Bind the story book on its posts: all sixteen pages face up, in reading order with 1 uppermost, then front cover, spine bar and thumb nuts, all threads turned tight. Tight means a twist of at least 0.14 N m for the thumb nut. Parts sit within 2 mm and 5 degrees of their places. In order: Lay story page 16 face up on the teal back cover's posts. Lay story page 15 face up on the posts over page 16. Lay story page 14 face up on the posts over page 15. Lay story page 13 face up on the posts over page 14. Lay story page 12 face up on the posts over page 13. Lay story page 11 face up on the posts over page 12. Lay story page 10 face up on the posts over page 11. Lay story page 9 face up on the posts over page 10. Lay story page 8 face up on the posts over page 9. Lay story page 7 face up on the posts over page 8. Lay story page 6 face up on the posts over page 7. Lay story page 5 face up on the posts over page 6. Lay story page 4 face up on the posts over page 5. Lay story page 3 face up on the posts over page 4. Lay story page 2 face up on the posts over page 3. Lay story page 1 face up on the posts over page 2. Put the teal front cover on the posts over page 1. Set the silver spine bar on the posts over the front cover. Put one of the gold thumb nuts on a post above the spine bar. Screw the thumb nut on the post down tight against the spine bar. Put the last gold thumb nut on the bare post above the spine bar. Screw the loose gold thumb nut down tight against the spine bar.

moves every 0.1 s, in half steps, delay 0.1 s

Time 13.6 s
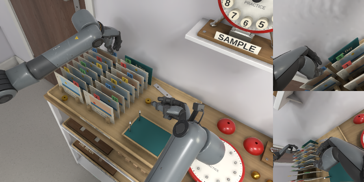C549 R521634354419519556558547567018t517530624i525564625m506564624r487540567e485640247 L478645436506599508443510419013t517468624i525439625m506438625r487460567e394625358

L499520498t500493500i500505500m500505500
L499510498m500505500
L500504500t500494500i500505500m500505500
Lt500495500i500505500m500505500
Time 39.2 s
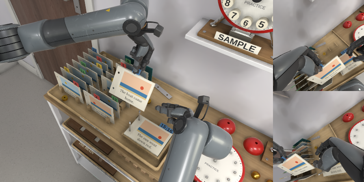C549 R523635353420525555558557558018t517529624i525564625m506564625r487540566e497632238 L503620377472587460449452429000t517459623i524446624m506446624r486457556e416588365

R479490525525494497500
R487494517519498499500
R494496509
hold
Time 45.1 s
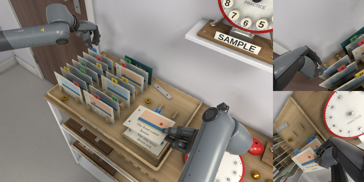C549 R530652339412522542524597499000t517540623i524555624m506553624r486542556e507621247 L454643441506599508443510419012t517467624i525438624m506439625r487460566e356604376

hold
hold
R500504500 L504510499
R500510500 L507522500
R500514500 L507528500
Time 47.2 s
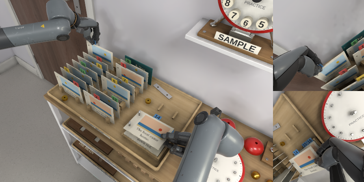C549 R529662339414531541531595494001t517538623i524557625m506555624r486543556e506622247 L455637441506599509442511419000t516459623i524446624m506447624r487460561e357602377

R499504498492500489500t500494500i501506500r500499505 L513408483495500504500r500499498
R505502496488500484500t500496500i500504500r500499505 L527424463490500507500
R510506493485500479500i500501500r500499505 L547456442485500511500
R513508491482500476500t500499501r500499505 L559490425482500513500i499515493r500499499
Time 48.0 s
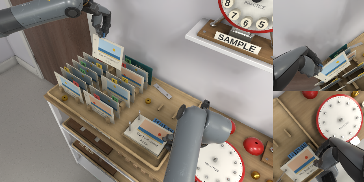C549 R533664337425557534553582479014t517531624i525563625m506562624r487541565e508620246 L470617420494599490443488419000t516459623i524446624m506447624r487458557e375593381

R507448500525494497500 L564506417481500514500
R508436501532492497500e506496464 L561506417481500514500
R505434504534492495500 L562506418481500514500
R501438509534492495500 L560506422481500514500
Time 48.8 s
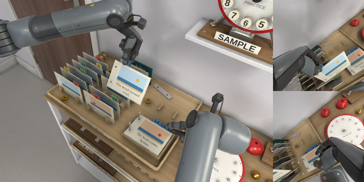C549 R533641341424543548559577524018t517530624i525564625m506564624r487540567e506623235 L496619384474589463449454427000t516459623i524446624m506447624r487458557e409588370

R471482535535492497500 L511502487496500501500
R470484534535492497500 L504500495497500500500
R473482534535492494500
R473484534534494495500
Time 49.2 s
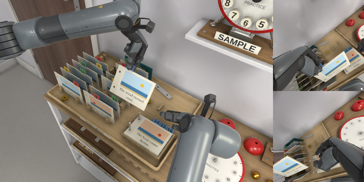C549 R528638348422533553559568544018t517530624i525564625m506564624r487540567e502627235 L498620381472587460449452429000t516459623i524446624m506447624r487458557e411588369

R473486534534494495500
R475488530532492497500
R480490524523494498500
R487492517516496498500
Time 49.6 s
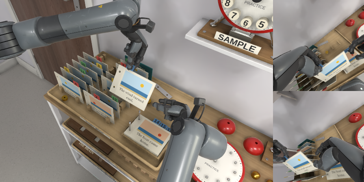C549 R522634355420523555558552563018t517530624i525564625m506564624r487540567e497632237 L498619381472587460449452429000t516459623i524446624m506447624r487458557e411588369

R493496507509498499500
hold
hold
R491502504501498504500
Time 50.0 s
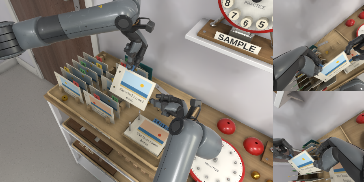C549 R520633357419519555557546568018t517530624i525564625m506564624r487540567e495634238 L498620381472587460449452429000t516459623i524446624m506447624r487458557e411588369

R480504510501494509500t500503500i500497500m500497500
R478502514t500505500i500495500m500495500
R479498512t500505500
R484498509t500505500i500495500m500495500
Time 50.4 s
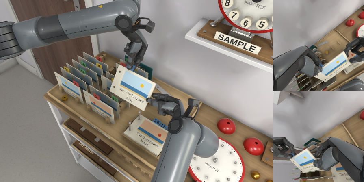C549 R517634359417516553553548569013t517532624i525562625m506562625r487540567e495634240 L498620381472587460449452429000t516459623i524446624m506447624r487458557e411588369

R487500507t500504500i500495500m500495500
R492500506t500504500i500495500m500495500
R495500504t500505500i499495500m500495500
Rt500505500i500495500m500496500
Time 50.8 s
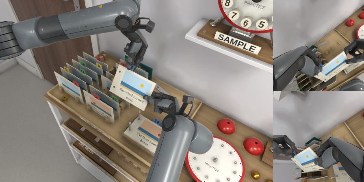C549 R514633361417516553554548569001t517537624i524556625m506555625r487540567e494635241 L498620381472587460449452429000t516459623i524446624m506447624r487458557e411588369

R497498500t501507498i500496499m500497499
Rt503519492i499491496m500492495r500501498
R498500501t505530484i499485492m500487491r500500497
Rt505531483i499484492m500486491
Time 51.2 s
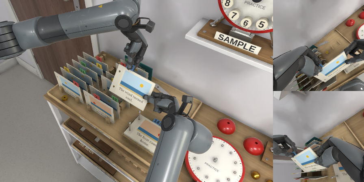C549 R514633361417516553554548569000t517539624i524555625m506553625r487540566e494635240 L498619381472587460449452429000t516459623i524446624m506447624r487458557e411588369

Rt505531484i499482492m500485492r500500497
Rm500485492r500500497 Lt504477490i499512495m500511494r500499499
Rr500500497 L500498500t501492497i500504498m500504498r500500499
Rr500500497 Lt500501500i500499500m500499500r500501500
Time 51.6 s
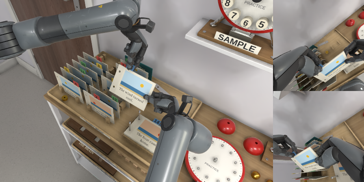C549 R514634361417516553554548569000t516540623i524554625m506553624r487540562e494635241 L498620381472587460449452429000t517459623i524446624m506447624r486457557e411588369

Lt500501500i500499500m500499500r500501501
Rr500501497 L501496502t500501500i500498500m500498500
L506480508t500502500i500498500m500498500
L508468514502500499500t500505500i500495500m500495500r500500501
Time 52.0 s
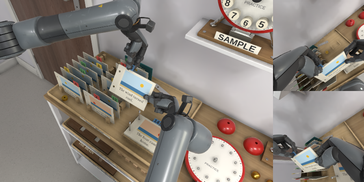C549 R514634361417516553554548569000t516540623i524554625m506553624r487540559e494635241 L498619381472587460449451429001t516462623i524444624m506445624r487458557e411588369

R504500495495500504500r500501499 L499480506511500495500t500505500m500495500r500501505
R509502489487500507500 L486502491521500488500r500502506
R512504482480502510500 L472526478526500481500r500501506e431546530
R514506478475502510500 L462542471529500479500r500500505
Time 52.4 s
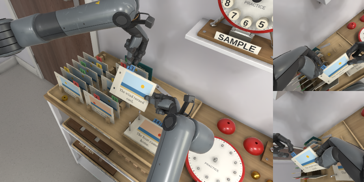C549 R515634360416516553552552567000t516540623i524554625m506553624r487542557e495634240 L498616382476592467447460425011t516466623i525439624m506439624r487459561e409588371

R517508476472502513500 L461548466529500479500t500501500
R521508475469502515500 L464550464529500479500
R523508474469504515500 L464550464530500481500
R522508472469504515500 L465550466529500482500
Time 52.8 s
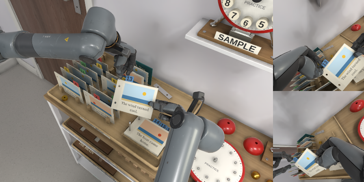C549 R519636354415519550546572551000t516540623i524554625m506553624r487542557e501629240 L490627375495600492443491419013t516467623i525438625m506439624r487459566e389602375

R520508473467502516500 L472554471523500484500
R520510473467502516500 L479556478516502488500
R520512473469502515500 L487550489508502494500e478518496
R520516473468502513500 L495538496503500498500e489510498
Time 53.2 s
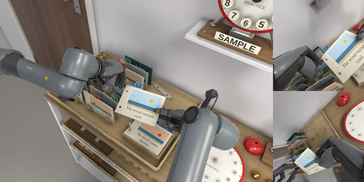C549 R523638348414520547539586533000t516540623i524554625m506553624r487542557e504625241 L485637371505600507442509419012t516468623i525439624m506439624r487459566e382608374

R520526473468502513500 L499522498
R518534474471502514500
R518538477474502512500
R514536482478500511500
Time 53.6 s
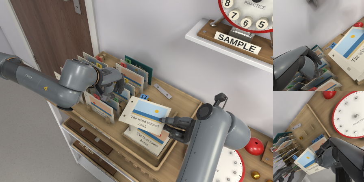C549 R527643343413521544529595511000t516540623i524554625m506553624r487542557e508621243 L484643370506599509443511419012t516468623i525439624m506439624r487459566e380609374

R509530486483500507500
R506524491489500505500
R504512495494500502500
hold
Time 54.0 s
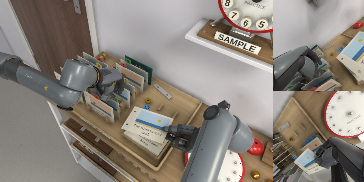C549 R530650339412521542523597499000t516540623i524554625m506553624r487542557e509619247 L484643370506599508442510419012t516468623i525439624m506439624r487459566e380609374

hold
hold
R499502498500506500500
R498502497502512499500
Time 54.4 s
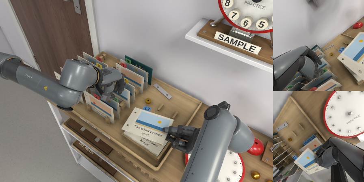C549 R530651339412522543523597497000t516540623i524554625m506553624r487542557e509619246 L484643370506599508442510419012t516468623i525439624m506439624r487459566e380609374

R498502497502514499500
R498502497502514499500
R496504498503514500500
R497504500503512500500
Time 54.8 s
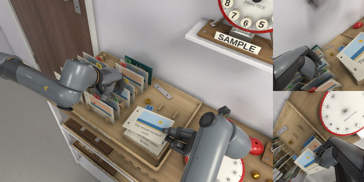C549 R529651339417522551523597496000t516540623i524554625m506553624r487542557e507622242 L484643370506599508442510419012t516468623i525439624m506439624r487459566e380609374

R497502500502508499500
R499500498500506500500
hold
R500500500
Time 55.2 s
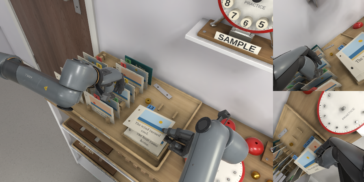C549 R529652339420521556523597495000t516540623i524554625m506553624r487542557e506624239 L484643370506599508442510419012t516468623i525439624m506439624r487459566e380609374

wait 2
R500506500 L496512501
R501512502 L491524501
R501516502502500499500 L492530503
R500518500 L496530501t501498500i500502500m500502500
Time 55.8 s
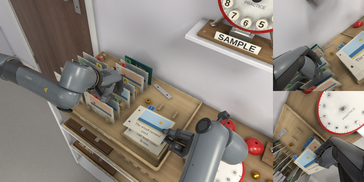C549 R529653339420521556523597495000t516540623i524554625m506553624r487542557e506624239 L483645370506599509442511419012t516468623i525439624m506439624r487459566e379610374

R499520498500500500500 L500522500t501496500i500504500m500505500
R498518501t506530485i499482491r500501499 L500512500i500504500
R498518501 Lt500497500i500505500m500505500
R498518501 Lt500497500i500505500m500505500
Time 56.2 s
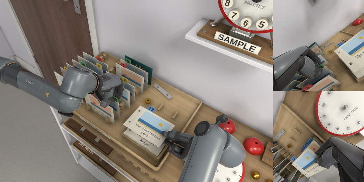C549 R530657339420521556523597496000t516540623i524554625m506553624r487542557e505625240 L483650370506599508442510419006t517465623i525442625m506443625r487459566e378612373

Lt500497500i500505500m500505500
Lt500497500i500504500
Lt501490497i500505498m500505497r500500499
L500500500t503478491i499510495m500510494r500500497
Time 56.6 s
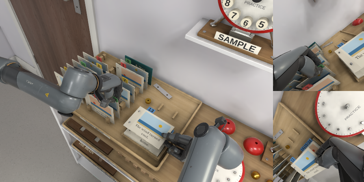C549 R530660339420521556523597496000t517540623i524554625m506553624r486543556e504625240 L483650371506599508442510419000t517463624i524446625m506447625r487459566e378612373

Rt504523490i499486494m500489494 L500496500t504469484i499514492m500514491
R498502501499500498500t501508497i500495498m500496498 L500478500r500500497
R498504501496500495500t500499500i500501500m500501500 L501456502498500501500t504470485i499516493m500515491r500500497
R498506501494500492500t500499500i500501500m500501500 L505432506494500505500t505471486e517470513
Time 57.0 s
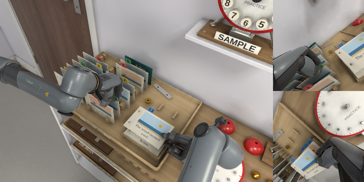C549 R530660339420522556523597496000t517540623i524555625m506553624r486543556e504625240 L483648371506599509442510419000t517460622i524447624m506447624r487459563e378612373

R497508500493500490500t500498500i500501500m500501500 L511416515489500508500m500516491r500500497e526458516
R494508499493500490500t500498500i500502500m500502500 L516406526481498514500e541450515
R492508499493500490500t500494500i500505499m500506499r500499502 L524404530472498520500r500499497
R496506498491500487500t500493500i501506499m500507499r500499505 L541416522469500522500
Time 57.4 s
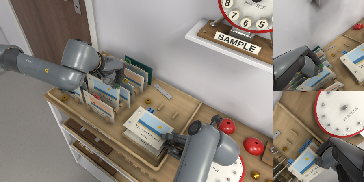C549 R529662339422530555530595491003t516537623i524558625m506556625r486543556e504625239 L485629374498600497443496418000t517460623i524447624m506448624r487459560e387600376

R502504496489500481500t500495501m500505500r500499505 L557436511469502522500
R510506493486500478500t500498500i500501500r500499505 L577470491471500521500m500515491r500499498
R515508489484500477500r500499505 L593498475473500517500
R518506487486500481500r500499505 L589512473476500515500
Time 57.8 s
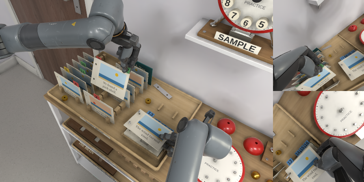C549 R529664338427544552542589483014t516531624i525563624m506562624r487542561e505624238 L496617375483596476445471422000t517460623i524447624m506448624r487458558e404592373

R518498487491500487500t500498500i500502500m500502500 L575512478481500514500
R513480493501496492500 L553510484487500509500
R507464500513494493500 L536508489494500505500
R506448501524492495500 L518504494497498502500
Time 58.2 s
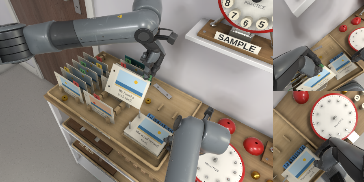C549 R534662336432555548552583480017t516530623i525564624m506564624r487541566e507622236 L514619369472588461449452429000t517460623i524447624m506448624r486458556e426582357

R507436503530488493500
R505434506533486494500e503494473 L501500502
R501438509533486494500
R496450515533488494500
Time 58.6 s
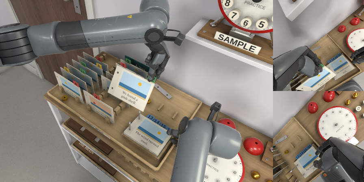C549 R535650336430548553557582500018t516530623i525564624m506564625r487541566e507622232 L515620368472587460450451429000t517460623i524447624m506448624r486458556e427581355

R489460523533488494500
R481472528533488494500
R473480534533486494500
R472482537533488494500
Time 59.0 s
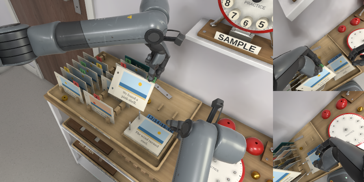C549 R532641341427538557560576525018t516530623i525564624m506564625r487541566e505624230 L515620368472587460450451429000t517460623i524447624m506448624r486458556e427581355

R472484537533488494500
R472484537531488492500
R472484537531488492500
R473484534531488495500
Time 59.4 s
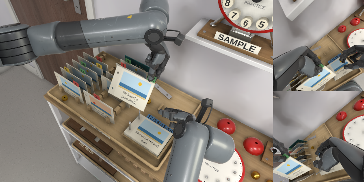C549 R525636350423528557560562551018t516530623i525564624m506564625r487541566e500629233 L515620368472587460450451429000t517460623i524447624m506448624r486458556e427581355

R476486532528488495500
R482490526522492496500
R486492518515494497500
R493496507509498499500
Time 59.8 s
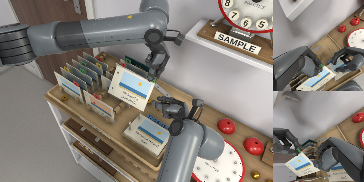C549 R521634356420520556558550565018t516530623i525564624m506564625r487541566e498632236 L515620369472587460450451429000t517460623i524447624m506448624r486458556e427581355

R497498502
R500500500500500500500
hold
hold
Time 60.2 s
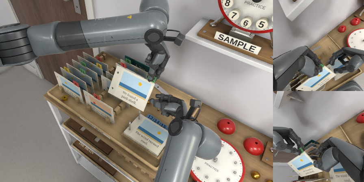C549 R520633357419519556557546568018t516530623i525564624m506564625r487541566e497632237 L515620368472587460450451429000t517460623i524447624m506448624r486458556e427581355

R496500495500494503500
R493498493500488507500
R487498499
R481498508t500502500i500498500m500497500
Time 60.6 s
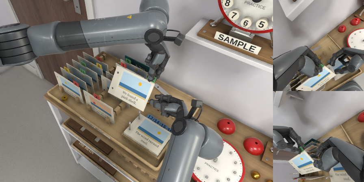C549 R519633356416517552553548570018t516530623i525564624m506564625r487541566e498632237 L515620368472587460450451429000t517460623i524447624m506448624r486458556e427581355

R478500511500498500500t500504500i500496500m500495500
R477498512m500495500
R483498510t500504500i500496500m500495500
R489500508t500504500i500496500m500495500
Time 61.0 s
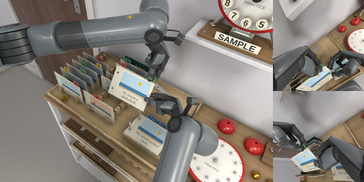C549 R514633359415516551551548571010t516533623i525561624m506559625r487541566e497632239 L515620369472587460450451429000t517460623i524447624m506448624r486458556e427581355

R492500506i500496500m500495500
Rt500504500i500496500m500495500
R497500500t500504500i500496500m500496500
R497500500t500504500i500495500m500497500
